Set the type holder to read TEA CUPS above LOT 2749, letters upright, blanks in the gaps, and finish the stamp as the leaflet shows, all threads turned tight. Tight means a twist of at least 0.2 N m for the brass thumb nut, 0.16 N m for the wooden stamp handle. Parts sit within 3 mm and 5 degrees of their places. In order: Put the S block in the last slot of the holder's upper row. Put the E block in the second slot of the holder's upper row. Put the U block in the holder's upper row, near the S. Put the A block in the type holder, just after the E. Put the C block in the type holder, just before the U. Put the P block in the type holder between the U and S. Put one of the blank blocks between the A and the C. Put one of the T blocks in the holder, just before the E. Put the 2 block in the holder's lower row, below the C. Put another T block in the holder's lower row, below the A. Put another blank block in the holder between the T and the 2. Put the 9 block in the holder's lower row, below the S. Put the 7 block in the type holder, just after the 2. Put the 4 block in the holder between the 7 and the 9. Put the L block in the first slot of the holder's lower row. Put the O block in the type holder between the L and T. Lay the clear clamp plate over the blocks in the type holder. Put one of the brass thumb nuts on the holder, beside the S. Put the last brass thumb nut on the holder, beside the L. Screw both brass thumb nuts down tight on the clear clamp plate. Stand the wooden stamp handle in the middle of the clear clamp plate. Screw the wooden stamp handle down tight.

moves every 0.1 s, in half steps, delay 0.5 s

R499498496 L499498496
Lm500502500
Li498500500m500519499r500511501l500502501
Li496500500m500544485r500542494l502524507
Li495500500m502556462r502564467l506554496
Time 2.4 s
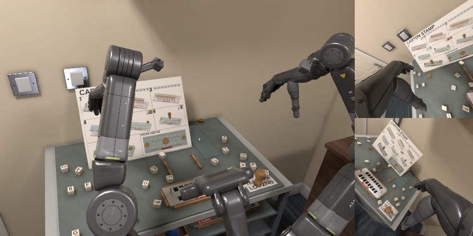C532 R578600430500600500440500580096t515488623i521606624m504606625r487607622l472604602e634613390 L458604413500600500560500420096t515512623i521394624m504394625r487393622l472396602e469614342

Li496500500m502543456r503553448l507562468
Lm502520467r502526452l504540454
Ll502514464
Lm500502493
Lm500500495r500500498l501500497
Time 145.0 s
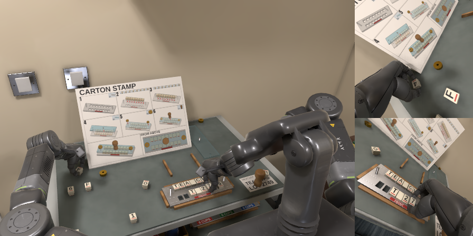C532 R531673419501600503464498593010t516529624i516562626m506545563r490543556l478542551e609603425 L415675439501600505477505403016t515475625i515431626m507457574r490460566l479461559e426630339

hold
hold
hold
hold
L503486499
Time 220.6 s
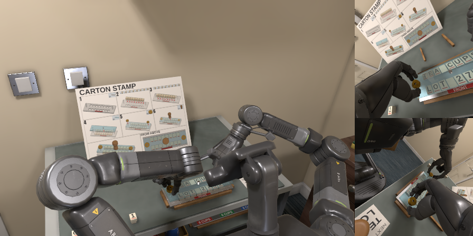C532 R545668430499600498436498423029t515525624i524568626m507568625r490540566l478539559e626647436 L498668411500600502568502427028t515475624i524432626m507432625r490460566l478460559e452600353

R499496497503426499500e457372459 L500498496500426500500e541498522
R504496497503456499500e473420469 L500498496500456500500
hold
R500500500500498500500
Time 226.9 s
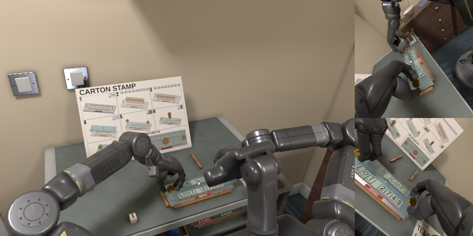C532 R545668429500600501433499575029t515525624i524569625m506568626r490540562l478540557e641625422 L498668411501600500418501443027t515474624i524432626m506432625r490459560l478460554e428619338

R500500500500420500500 L500498500500418500500e535472528
R498498499500410500500 L498498499500410500500e542472547
R499498497500400500500 L501496498500402500500e546482571
R501500498500394500500 L501498498499394502500e547498596
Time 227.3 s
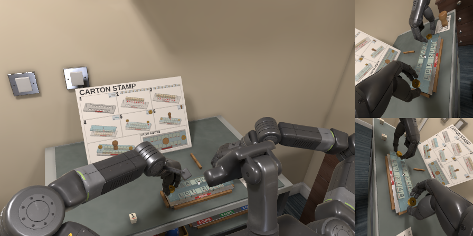C532 R545668430499600500402499519029t515525624i524569625m506568626r490540564l478539559e646637423 L498668411501600501468501405027t515474624i524432626m506432625r490460565l478460558e437604330

R500500500500390500500 L500500500499390502500e549514610
R498498499500390500500e403504535 L501500498500390500500e561508599
R497496496500390500500 L502500496498388499500
R500496496503390499500e399494520 L503496495498390499500
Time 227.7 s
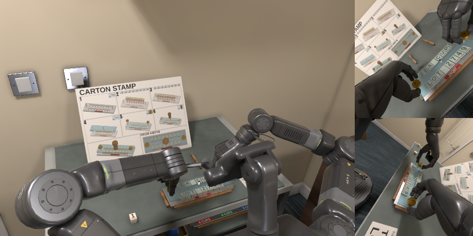C532 R545668430499600499410499456029t515525624i524569625m506568626r490540566l478539559e638644430 L498667411500600502532502405027t515474624i524432626m506432625r490460566l479461559e445599339

R499498497503394499500e414468507 L502498496497394501500
R497498496503406499500e437412487 L499498497497406501500
R497498496501418498500e450372467 L499500497498418499500e547500527
R501498498501440498500i500499500e463390462 L500498496500440500500
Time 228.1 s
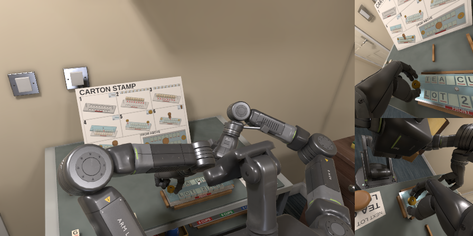C532 R545668430499600498470497405029t515525624i524569625m506568626r490540566l478539559e619647437 L498668411499600502591501458027t515475624i524432626m506432625r490460566l479461559e458599358

R501498498501470498500 L502498496500470500500
hold
hold
R500498500502500501500
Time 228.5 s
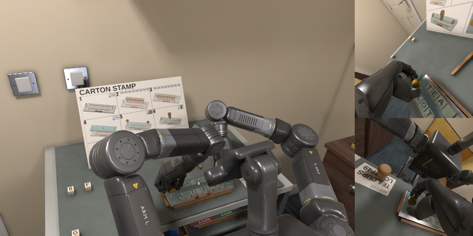C532 R545669430500600498539498408028t515525624i524569625m506568626r490540566l478539559e605631435 L498668411499600500596501527027t515475624i524432626m506432625r490460566l479461559e470598365

L499496497
hold
hold
hold
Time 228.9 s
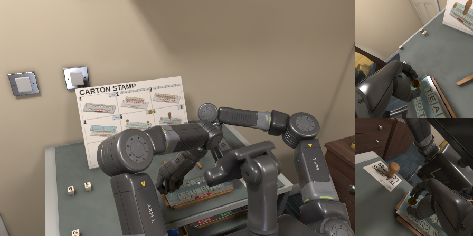C532 R545668430501600498551498414028t515526624i524568625m506568626r490540566l478539559e602624433 L498668411499600499592502540027t515475624i524432626m506432625r490460566l479461559e472598367

L499500497
hold
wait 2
R500496496500502500500t500505500i500496500m500494499 L499498497500502500500t500495500i500506500m500505500
R500496496500506500500 L499498497500504500500
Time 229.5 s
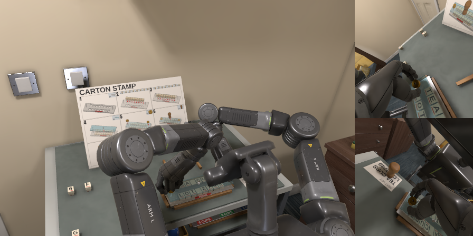C532 R545669430501600499551499414028t515526624i524568625m506568626r490540566l478539559e602624433 L498668411499600499592501539027t515475624i524432626m506432625r490460566l479461559e472598366

R500498496500512500500m500495500 L499498497500512500500i500506500m500505500
R501498498500524500500m500501500 L499498497500524500500t500501500i500506500m500505500
R501498498500556500500t501508498i499497500m500497499r500500499e536496495 L499498497500556500500i500506500m500501500e478494481
R501498498500588500500t502517495i499493498m500493497r500500497l501500498 L499498497502590501500t500495499i499503499m500502499
R501498498500604500500t503523491i498489496m499489495 L502498496502604501500t501484496i499505497m500505497r500499498l500499499
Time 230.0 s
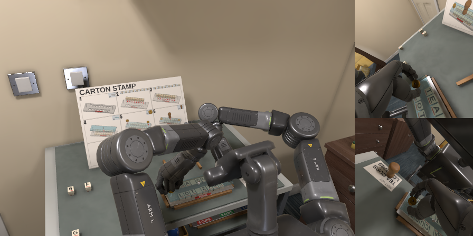C532 R545668430501600499550498413024t515527624i524566625m506566625r490540566l478539559e603624433 L498668411499600499592502538023t515473624i524435626m506434625r490460566l479461559e472598366

R502498496500610500500t504522492r500500497l501501497e596524491 L503498495500610500500t501475492i498508496m499510496r500500497l500500497e415526465
R500498496500610500500t505523492i498489496m499490496r500500497e600542491 L500498496500610500500t501474491i498511496m499510495l501500497e399546466
R500496496500610500500l501500498 L498498495501610498500i498513496m499511495r500500497l501500497e385574471
R500496496502608501500r500500497l500500498 L497498496501608498500t500477492r500500497l501499498
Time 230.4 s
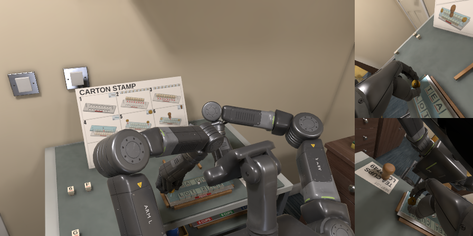C532 R545668430501600498522498403019t514530624i524565625m506564625r490540565l478539559e610623432 L498668411499600500600501509020t516474625i524440626m506438626r490460566l479461559e467597362

R500496496502610501500t506522492l500500498 L495496496501610498500m500512495l500500498
R500496496501608503500 L497498496502606501500t499477492r500500497l500500498
R499496497501604503500i499488497r500501497l500501498e549468448 L497498496502602501500
R499496497501596503500 L497496496501594498500r500499497l500499498
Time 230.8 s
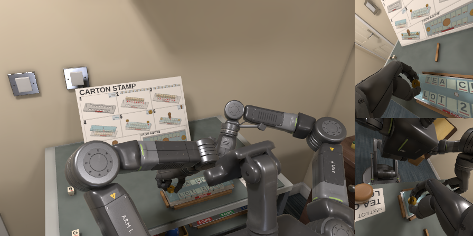C532 R546669430500600498446499416016t513532624i523563625m505562624r490540562l479540556e630628429 L498668411499600501576502435016t517470624i524439625m506438625r490460563l479461557e447606355

R498496495502586501500 L496498498501586498500
R500498496500580500500r500501499l500501498 L498498499501582498500
R499498497500580500500e486464484 L498496499501580498500t501477492r500499498l500499499e480568513
R499498497501582498500e473478505 L498498499499580497500e490574531
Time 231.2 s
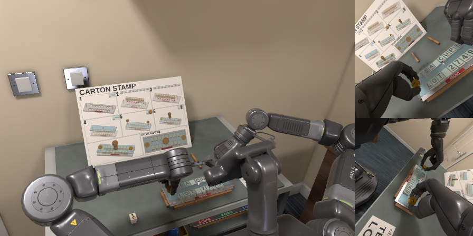C532 R546669430499600500402499480016t514532624i523564625m505561624r490540559l479540554e645624418 L498668411499600501507501400016t516470624i525440626m506438625r490460560l479460554e429623345

R497498496503586499500r500501499e456484521 L497498501498586499500
R497498496503596499500e432482534 L497498501498596499500r499499499l500499499
R498498499501604498500e410472534 L500498500498604499500
R496498498501606498500 L500498500498606499500
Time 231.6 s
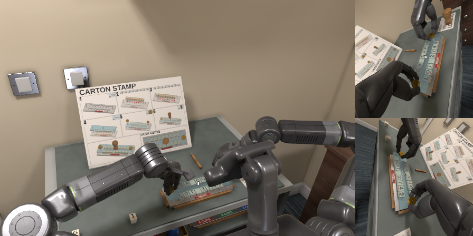C532 R546669430499600500409499541016t514532624i525564625m505561624r490541557l478542552e646615411 L498668411500600502447502415016t515470624i525440626m507438625r490459558l479460552e423636343

R496496498503608499500 L500496500500608500500
R498496499503610499500e382442487 L501496498500610500500e556506583
R498498499501610498500 L501498498498610499500
R500498500501608498500e395470487 L503498499497608501500e570492576
